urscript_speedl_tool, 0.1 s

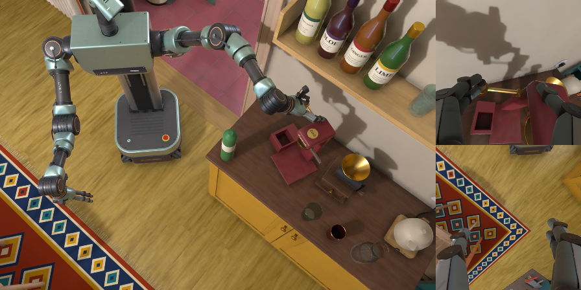R -578 1542 339, 0 100 0, 100 0 9, 126, tips 0 -75 146, 12 74 147, -12 74 147. L 400 1192 619, 77 60 21, 44 -27 -86, 94, tips 0 57 145, 12 -52 147, -12 -55 146. Camera 2383, 3 93 36, 100 -3 0

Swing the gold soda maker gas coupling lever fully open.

speedl(in_tool([0.000, 0.000, 0.000, 0.00, 0.00, 0.00]), a=5) # right
rq_move(0) # right
set_thumb([0.000, 0.000, 0.000]) # right
set_index([0.000, 0.000, 0.000]) # right
set_middle([0.000, 0.000, 0.000]) # right
speedl(in_tool([0.002, -0.006, 0.000, -0.09, 0.00, 0.07]), a=5) # left
rq_move(96) # left
set_thumb([0.000, -0.013, 0.000]) # left
set_index([0.000, 0.000, 0.000]) # left
set_middle([0.000, 0.006, 0.010]) # left
